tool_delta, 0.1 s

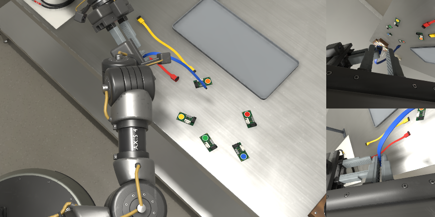R -46 990 614, 19 71 67, 52 51 -69, 6. L -76 995 647, 53 50 -69, 55 42 73, 26. Camera 1980, 0 90 43, 100 0 0

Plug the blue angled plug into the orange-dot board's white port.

R500510487500500500494 L498513501494509492500
